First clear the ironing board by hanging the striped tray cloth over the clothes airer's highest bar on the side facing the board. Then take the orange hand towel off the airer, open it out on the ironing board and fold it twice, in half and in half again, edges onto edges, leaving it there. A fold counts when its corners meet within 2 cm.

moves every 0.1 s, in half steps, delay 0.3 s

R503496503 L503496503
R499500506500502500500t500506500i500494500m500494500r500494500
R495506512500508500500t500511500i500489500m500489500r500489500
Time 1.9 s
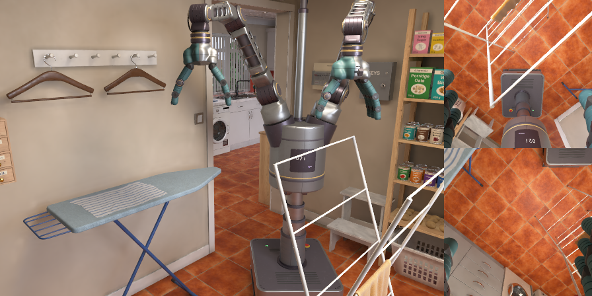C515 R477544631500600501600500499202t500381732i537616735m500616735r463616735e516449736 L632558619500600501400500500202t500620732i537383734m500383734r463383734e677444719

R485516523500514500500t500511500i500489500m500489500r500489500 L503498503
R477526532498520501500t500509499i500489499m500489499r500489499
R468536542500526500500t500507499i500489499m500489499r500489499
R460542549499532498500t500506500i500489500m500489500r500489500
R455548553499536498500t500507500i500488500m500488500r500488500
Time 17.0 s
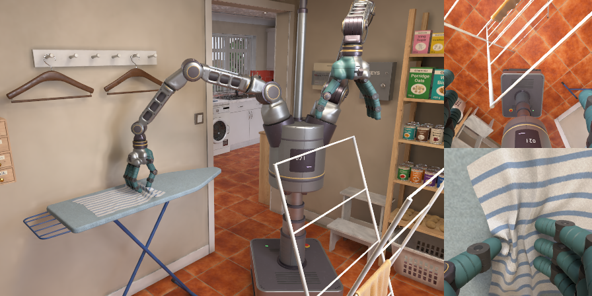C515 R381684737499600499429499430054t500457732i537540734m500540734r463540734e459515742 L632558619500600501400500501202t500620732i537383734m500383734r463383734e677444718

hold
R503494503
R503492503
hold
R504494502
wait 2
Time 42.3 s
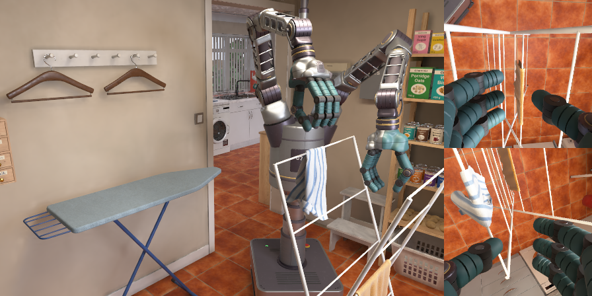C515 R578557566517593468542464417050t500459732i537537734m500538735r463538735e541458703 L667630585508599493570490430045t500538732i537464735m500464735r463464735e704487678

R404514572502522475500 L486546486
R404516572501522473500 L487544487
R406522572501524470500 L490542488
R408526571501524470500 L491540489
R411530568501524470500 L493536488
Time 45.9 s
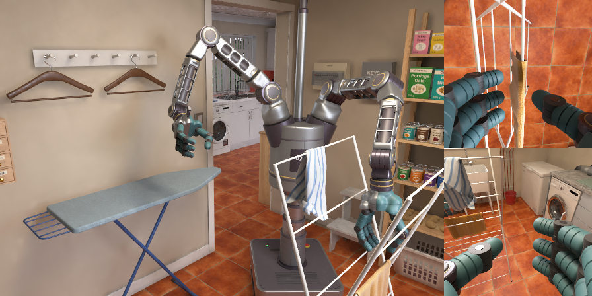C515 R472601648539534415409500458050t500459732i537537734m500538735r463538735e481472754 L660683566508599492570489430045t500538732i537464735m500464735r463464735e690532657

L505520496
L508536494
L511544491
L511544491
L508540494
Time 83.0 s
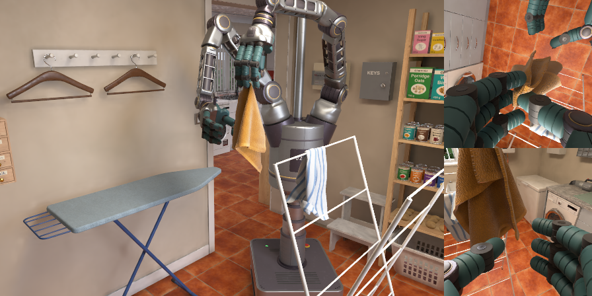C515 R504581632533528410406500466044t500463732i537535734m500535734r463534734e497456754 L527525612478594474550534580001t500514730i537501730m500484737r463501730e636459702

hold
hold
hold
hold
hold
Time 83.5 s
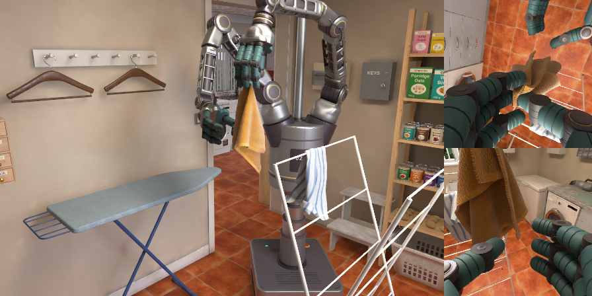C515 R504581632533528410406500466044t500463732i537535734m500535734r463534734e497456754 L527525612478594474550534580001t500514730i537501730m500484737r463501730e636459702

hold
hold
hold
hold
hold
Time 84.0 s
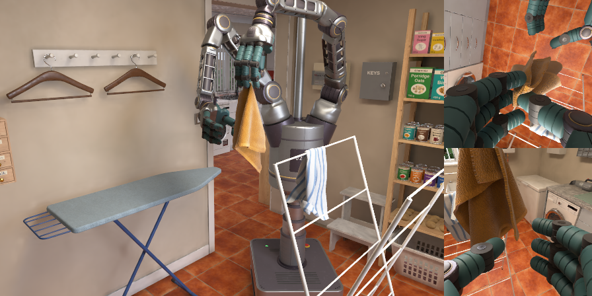C515 R504581632533528410406500466044t500463732i537535734m500535734r463534734e497456754 L527525612478594474550534580001t500514730i537501730m500484737r463501730e636459702

hold
hold
hold
hold
hold
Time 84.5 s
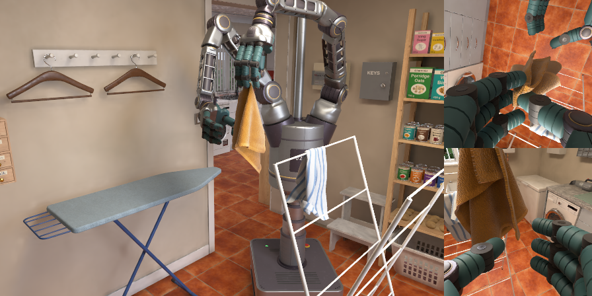C515 R504581632533528410406500466044t500463732i537535734m500535734r463534734e497456754 L527525612478594474550534580001t500514730i537501730m500484737r463501730e636459702

hold
hold
hold
hold
hold
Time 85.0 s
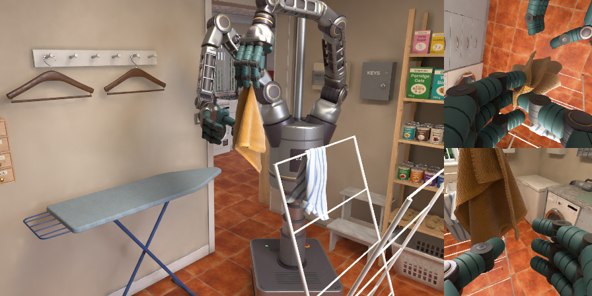C515 R504581632533528410406500466044t500463732i537535734m500535734r463534734e497456754 L527525612478594474550534580001t500514730i537501730m500484737r463501730e636459702

hold
hold
hold
hold
hold
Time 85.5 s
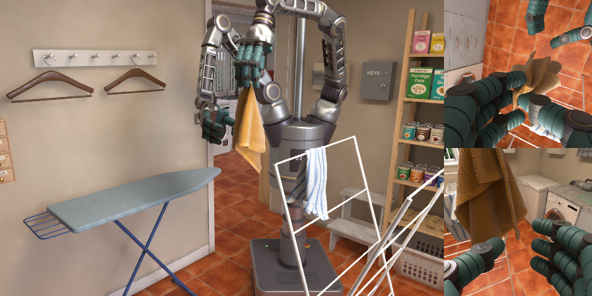C515 R504581632533528410406500466044t500463732i537535734m500535734r463534734e497456754 L527525612478594474550534580001t500514730i537501730m500484737r463501730e636459702

R508498491
R512504477e483518488
R520510458500502500500e475524479
R525516448500502500500e475528469
R528514443
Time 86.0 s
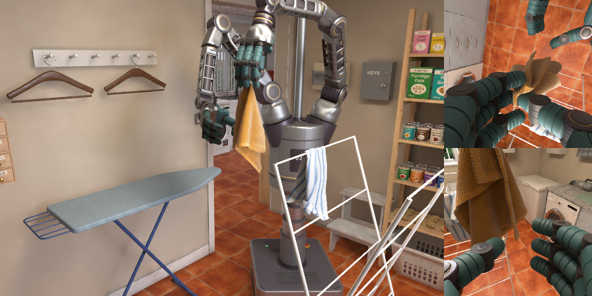C515 R504582630533528410406500466044t500463732i537535734m500535734r463534734e496457753 L527525612478594474550534580001t500514730i537501730m500484737r463501730e636459702

R526516447
R523510455
R519508463
R516506469
R511504475
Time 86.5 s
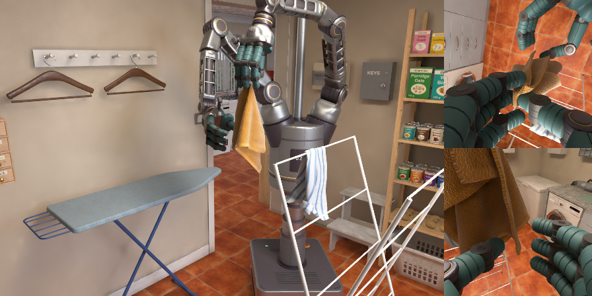C515 R509586617533527410406500466044t500463732i537535734m500535734r463534734e492463747 L527525612478594474550534580001t500514730i537501730m500484737r463501730e636459702

R508502488
R506498498
hold
hold
hold
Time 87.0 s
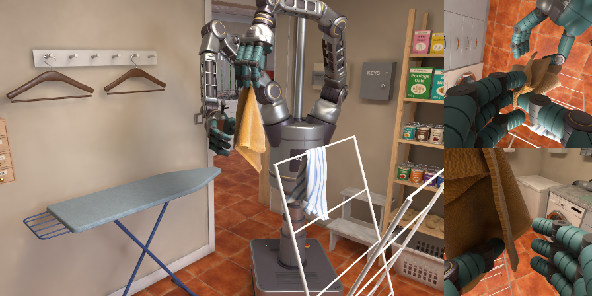C515 R512589609533528410406500466044t500463732i537535734m500535734r463534734e490466742 L527525612478594474550534580001t500514730i537501730m500484737r463501730e636459702

hold
hold
hold
hold
hold
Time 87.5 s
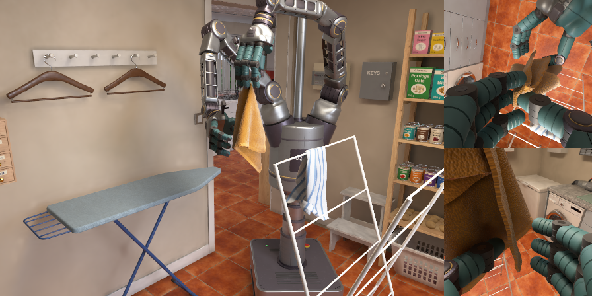C515 R513589609532528410406500466044t500463732i537535734m500535734r463534734e490466742 L527525612478594474550534580001t500514730i537501730m500484737r463501730e636459702

hold
Rt500502500i500499500m500499500r500499500
Rt500505500i500496500m500496500r500495500
Rt500505500
R503494503t500505500i500496500m500496500r500495500
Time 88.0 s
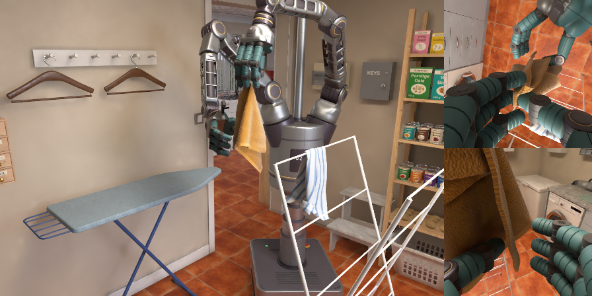C515 R512589609532528410406500466043t500463732i537535734m500535734r463534734e490466742 L527525612478594474550534580001t500514730i537501730m500484737r463501730e636459702

Rt500505500i500496500m500496500r500495500
Rt500505500i500496500m500496500r500496500
Rt500505500i500496500m500496500r500495500
Rt500505500i500496500m500496500r500496500
Rt500505500i500496500m500496500r500495500
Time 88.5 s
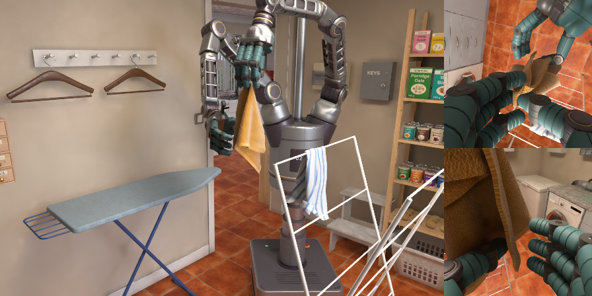C515 R512588609532528410406500466029t500471732i537529734m500529734r463526734e490466742 L527525612478594474550534580001t500514730i537501730m500484737r463501730e636459702

Rt500505500i500496500m500496500r500495500
Rt500505500i500496500m500496500r500495500
Rt500505500i500496500m500496500r500495500
Rt500505500i500496500m500496500r500495500
Rt500505500i500496500m500496500r500495500
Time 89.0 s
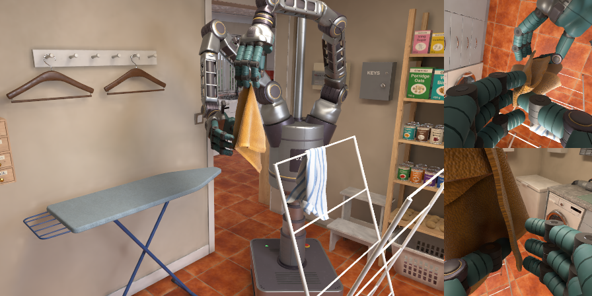C515 R512588609532528410406500466016t500478732i537523734m500523734r463519734e490466742 L527525612478594474550534580001t500514730i537501730m500484737r463501730e636459702

Rt500505500i500496500m500496500r500495500
Rt500505500i500496500m500496500r500495500
Rt500505500i500496500m500496500r500495500
Rt500505500i500496500m500495500r500495500
Rt500506500i500496500m500495500r500495500
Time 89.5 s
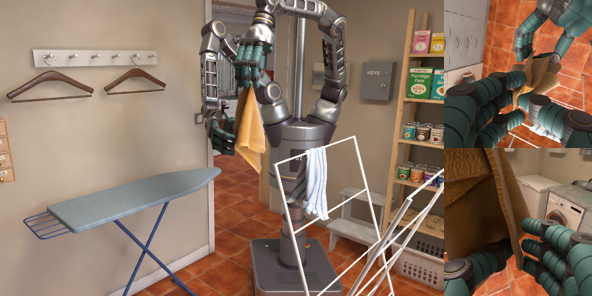C515 R512588609532528410406500466003t500485732i537517734m500517734r463512735e490466742 L527525612478594474550534580001t500514730i537501730m500484737r463501730e636459702

Rt500502499i500496500m500498499r500496500
Ri500496500
Ri500496501
Ri500496500
Ri500499500m500499499
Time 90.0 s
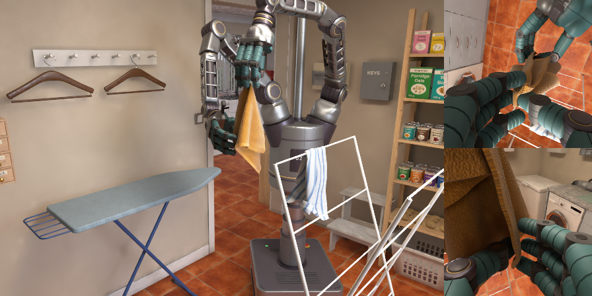C515 R512588609532528410406500466002t500486733i537511734m500517735r463505735e490466742 L527525612478594474550534580001t500514730i537501730m500484737r463501730e636459702

Rt500508497i500498499m500495499r500497499
Rt500515494i500495497m500492497r500493497
Rt500520491i500492496m500488496r500490496
Rt500519491
Ri500496498m500486495r500496498
hold
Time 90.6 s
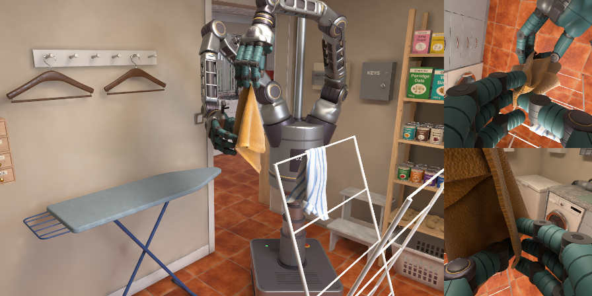C515 R512588609532528410406500466001t500489732i537505733m500518735r463500733e490466742 L527525612478594474550534580001t500514730i537501730m500484737r463501730e636459702

hold
hold
hold
hold
hold
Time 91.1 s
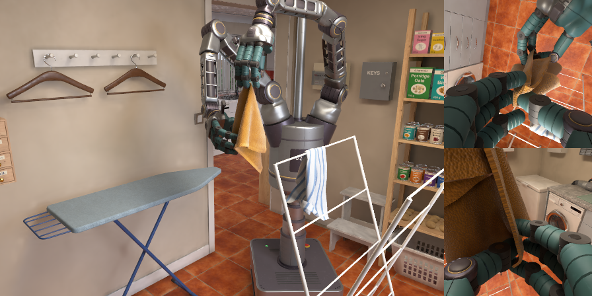C515 R512588609532528410406500466000t500491731i537500731m500519736r463495730e490466742 L527525612478594474550534580001t500514730i537501730m500484737r463501730e636459702

hold
hold
hold
hold
hold
hold
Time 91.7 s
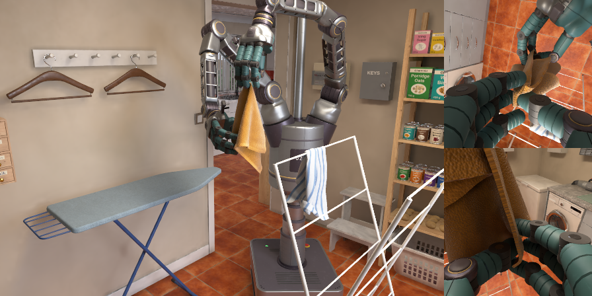C515 R512588609532528410406500466000t500491731i537500731m500519736r463495730e490466742 L527525612478594474550534580001t500514730i537501730m500484737r463501730e636459702

hold
hold
R491496505501500502500 L497502500
R478494508504502502500 L492512496498500501500
R461492512507502505500 L482524491
R447492515508502506500i500499500 L477532488498500504500
